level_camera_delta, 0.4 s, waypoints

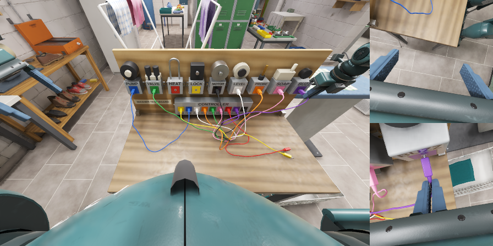R 555 337 458, 0 95 32, 100 0 0, 5. L -402 219 273, 44 90 0, 0 0 -100, 110. Base. Head 0 49. Camera 543, 0 75 66, 100 0 0

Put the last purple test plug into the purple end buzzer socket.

R500500506500500500495 L500500500 B500500500
